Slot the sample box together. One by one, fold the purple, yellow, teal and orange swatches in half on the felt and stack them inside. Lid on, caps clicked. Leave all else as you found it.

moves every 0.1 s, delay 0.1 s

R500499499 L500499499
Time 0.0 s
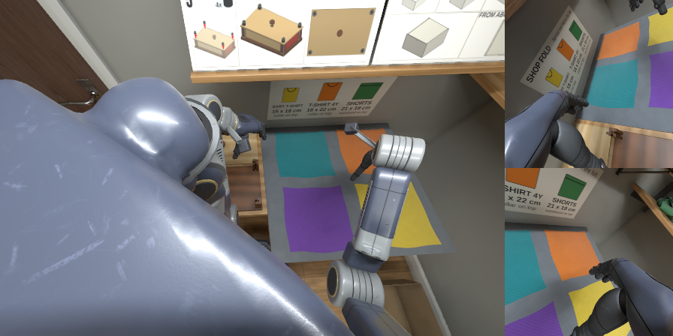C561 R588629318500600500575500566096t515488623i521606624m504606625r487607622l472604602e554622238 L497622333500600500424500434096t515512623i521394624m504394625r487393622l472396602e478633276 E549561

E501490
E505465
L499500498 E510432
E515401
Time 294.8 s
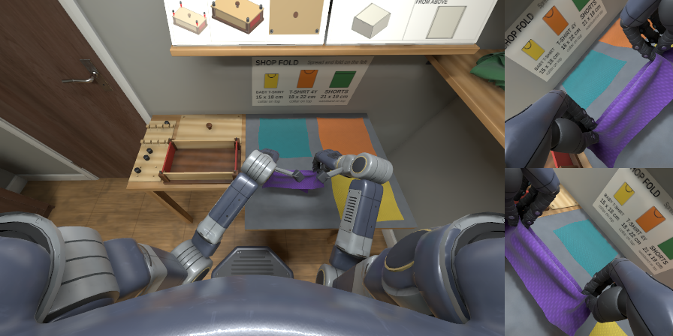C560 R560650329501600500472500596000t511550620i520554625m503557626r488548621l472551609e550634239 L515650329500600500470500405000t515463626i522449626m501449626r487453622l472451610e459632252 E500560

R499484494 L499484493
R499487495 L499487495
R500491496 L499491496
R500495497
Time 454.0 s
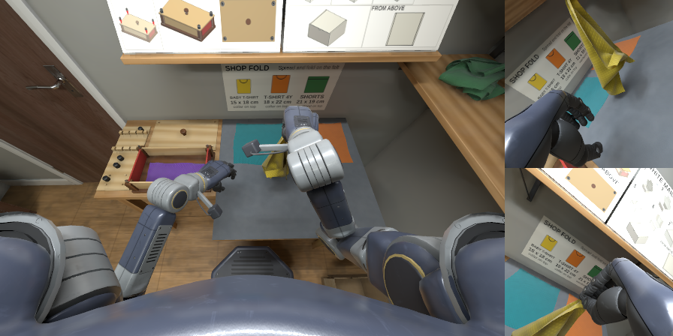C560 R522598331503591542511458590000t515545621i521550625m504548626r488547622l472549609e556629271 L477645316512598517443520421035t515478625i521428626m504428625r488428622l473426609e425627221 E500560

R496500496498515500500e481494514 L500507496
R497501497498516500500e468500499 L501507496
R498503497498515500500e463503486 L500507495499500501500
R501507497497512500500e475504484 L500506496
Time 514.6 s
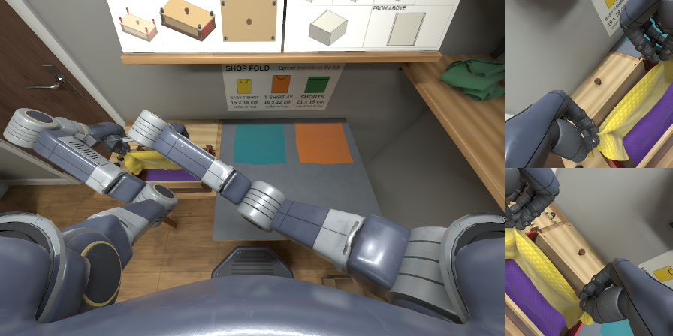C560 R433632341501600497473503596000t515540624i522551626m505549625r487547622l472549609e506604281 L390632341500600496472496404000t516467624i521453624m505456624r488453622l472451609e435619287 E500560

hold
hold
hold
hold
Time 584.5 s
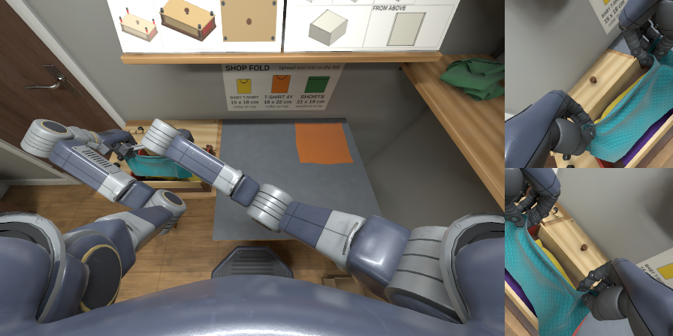C560 R436638340501600496471504596000t517550621i530554625m503553626r487548622l472550610e511609281 L394638339499600496474496403000t515453621i517442625m504447624r488450622l472448610e441622283 E500560

R502510500501499500500 L501510499500499500500
R502509500 L501510499
R501509500 L501509500
R501509501500499500500 L501509500501499500500
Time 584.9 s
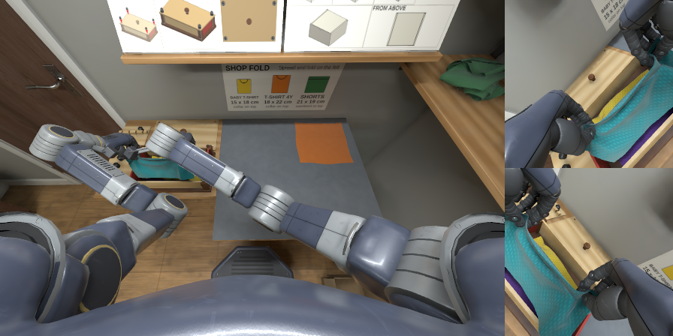C560 R437642340501600497470504595000t517550621i530554625m503553626r487548622l472550610e512610281 L394643339500600496475496403000t515453621i517442625m504447624r488450622l472448610e442624281 E500560

R501510500 L501510499e505501498
R501510500 L501510499500499501500
R501509500 L501509499
R502509500500499500500 L501509499500499500500
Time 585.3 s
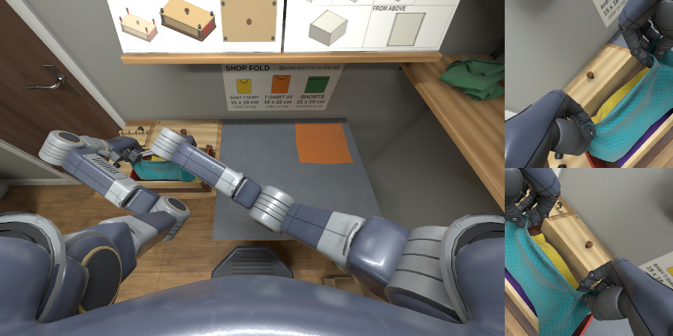C560 R436647341502600497469504595000t517550621i530554625m503553626r487548622l472550610e512610280 L394647340500600496477496403000t515453621i517442625m504447624r488450622l472448610e443625279 E500560

R501509501 L501509500
R501509501 L501509501
R501509502 L501509501
R502509502 L501509502
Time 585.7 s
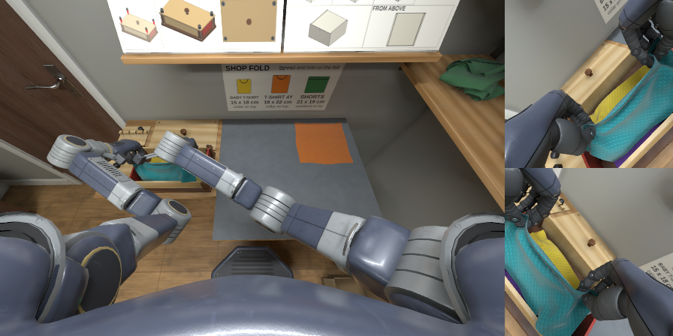C560 R436651342502600496468504595000t517550621i530554625m503553626r487548622l472550610e513611280 L394652340500600496478496403000t515453621i517442625m504447624r488450622l472448610e444626278 E500560

R502508502 L501508503
R501508503 L501508503
R501508503 L501508504
R501508503 L501508504
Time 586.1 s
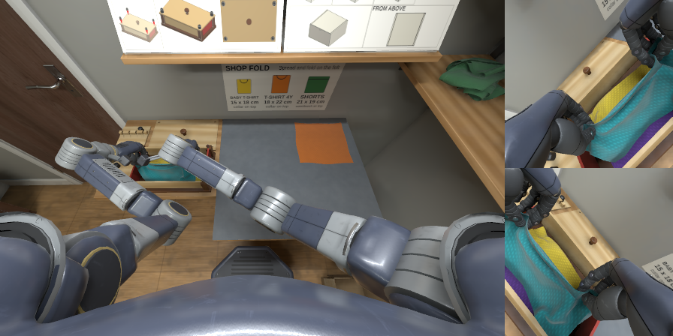C560 R437656343502600496468504595000t517550621i530554625m503553626r487548622l472550610e513611280 L394656341500600496478496403000t515453621i517442625m504447624r488450622l472448610e444626277 E500560

R501509504 L501508504
R501508504 L501508504500501500500
R502508503500501501500 L501508504
R502508503 L500508504
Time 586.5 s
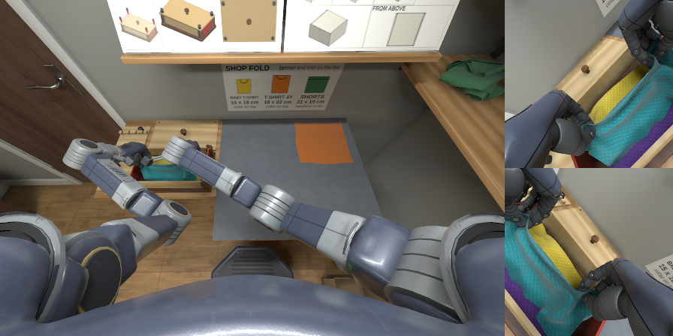C560 R436660345502600496468504595000t517550621i530554625m503553626r487548622l472550610e512610281 L394660344500600496477496403000t515453621i517442625m504447624r488450622l472448610e444626277 E500560

R501508504500501500500 L500508505500501501500
R501508504 L501507505
R501508503 L501507505501501500500
R502508503500501500500 L501508505
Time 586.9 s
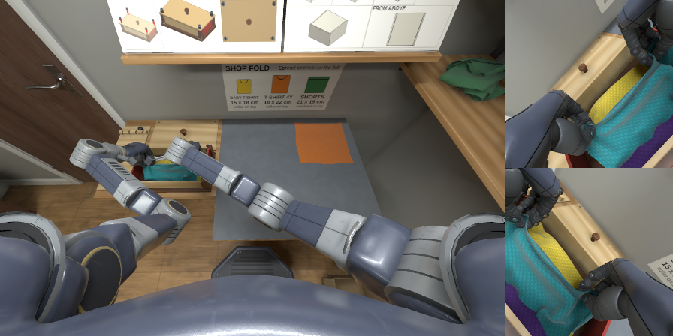C560 R437664347501600496469504595000t517550621i530554625m503553626r487548622l472550610e511609282 L394664346499600496476496403000t515453621i517442625m504447624r488450622l472448610e443625278 E500560

R501508504 L500507505
R501508504501501500500 L501507504500501500500
R501506503 L501506503
R501504501 L501504502
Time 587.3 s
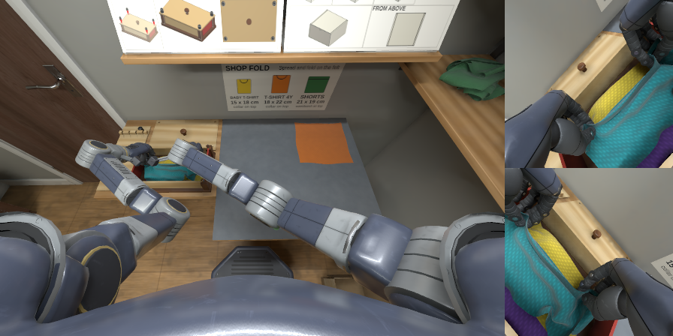C560 R437668349502600496470504595000t517550621i530554625m503553626r487548622l472550610e510607283 L394668349500600496475496403000t515453621i517442625m504447624r488450622l472448610e443625279 E500560

hold
hold
hold
hold
R502497498 L500497498
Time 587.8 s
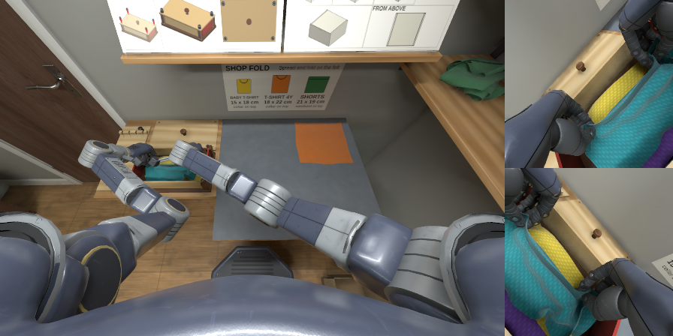C560 R437669350502600497471504596000t517550621i530554625m503553626r487548622l472550610e510606283 L394669349500600496474496403000t515453621i517442625m504447624r488450622l472448610e443625279 E500560

R502493497 L500493497
R501489496 L501489496
R501487494 L501487495
R502486494 L501486494
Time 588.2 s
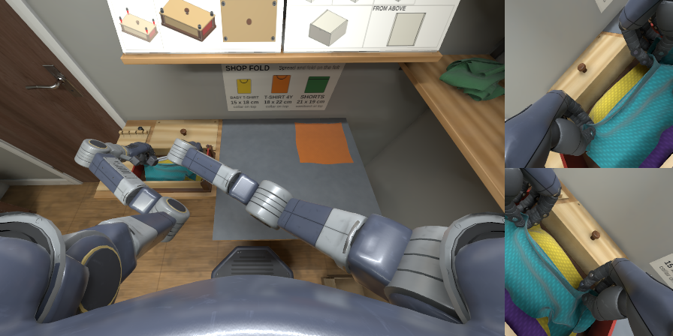C560 R437666349501600497471504596000t517550621i530554625m503553626r487548622l472550610e510607282 L394666348500600496474496403000t515453621i517442625m504447624r488450622l472448610e443625279 E500560

R501486494 L501485494
R501486494 L501486494
R501486494 L501486494
R502486494 L501486494
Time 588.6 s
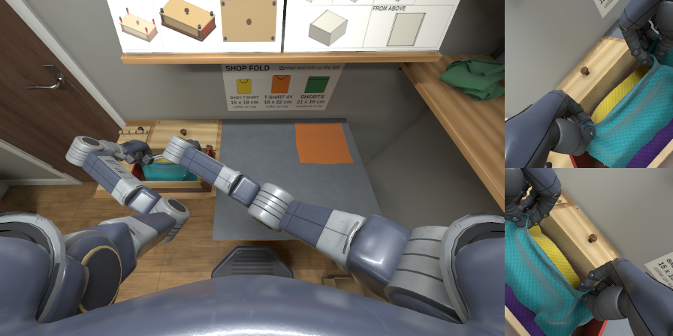C560 R437660347501600497471504596000t517550621i530554625m503553626r487548622l472550610e512609282 L394660346500600496474496403000t515453621i517442625m504447624r488450622l472448610e443625279 E500560

R501486494 L501486494
R501486494 L500486494
R501486493 L500486494
R501486493 L500486494
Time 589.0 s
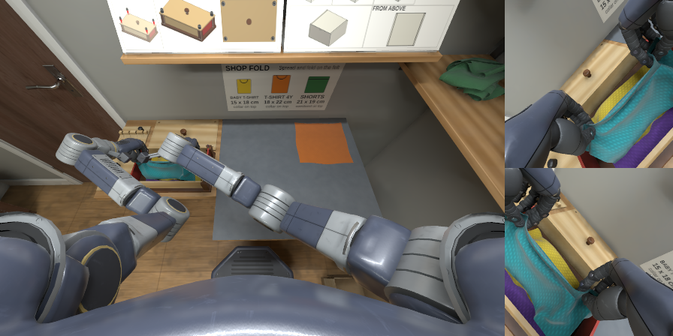C560 R437654345501600497471504596000t517550621i530554625m503553626r487548622l472550610e512610281 L394654344500600496474496403000t515453621i517442625m504447624r488450622l472448610e443625279 E500560

R501486494 L501485494
R501486494 L501485494
R501486493 L501486494
R501486493 L501487493
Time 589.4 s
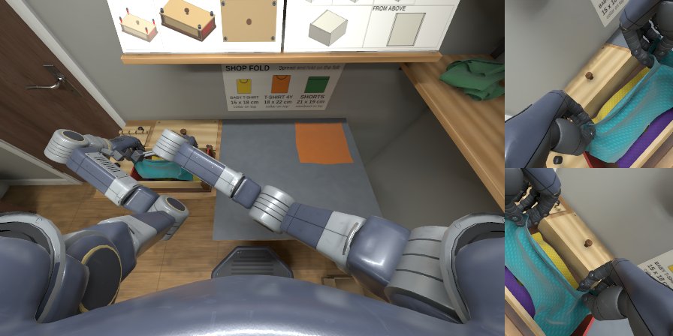C560 R437648342501600497471503596000t517550621i530554625m503553626r487548622l472550610e512610281 L394648342500600496474496403000t515453621i517442625m504447624r488450622l472448610e442624280 E500560

R501487493 L500486493e500497506
R501487493 L500487493
R501488492 L501488492
R501489491 L501488491
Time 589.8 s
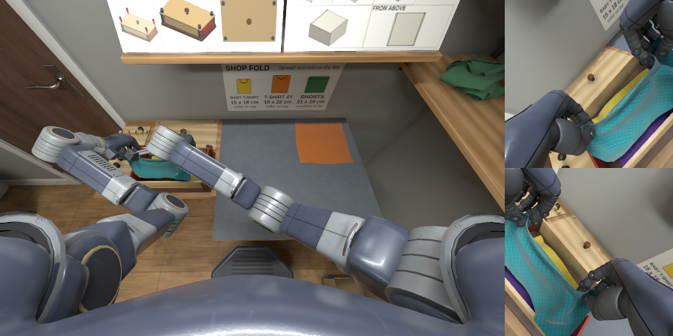C560 R436643339501600497471504596000t517550621i530554625m503553626r487548622l472550610e512610280 L393643339500600496474496403000t515453621i517442625m504447624r488450622l472448610e442623281 E500560

R501489490 L501489490
R501490489 L501490489
R502491488 L501491488
R501492487 L501492487
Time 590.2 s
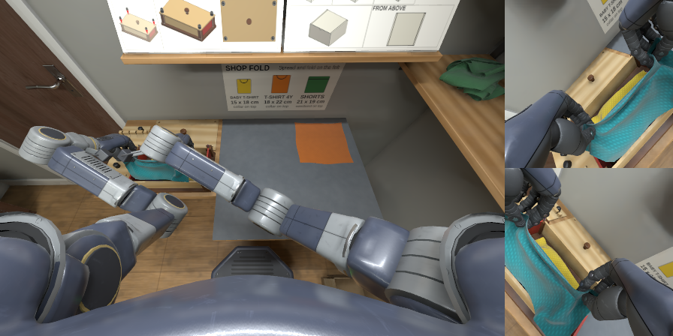C560 R436639335501600497471504596000t517550621i530554625m503553626r487548622l472550610e512611279 L394638335500600496474496403000t515453621i517442625m504447624r488450622l472448610e441623281 E500560

R501493487 L501494486
R501496486 L500495486
R501497486 L501497486
R501499486 L501499486
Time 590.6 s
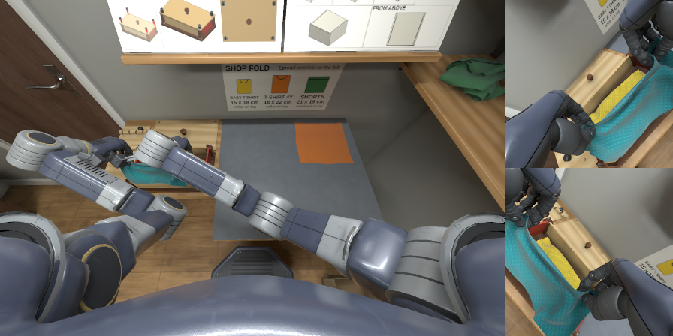C560 R436636330501600497471504596000t517550621i530554625m503553626r487548622l472550610e512612277 L393636329500600496474496403000t515453621i517442625m504447624r488450622l472448610e441624280 E500560

R501501486 L501501486
R501503487 L501503487
R501504488 L501504488
R501506490 L500505490
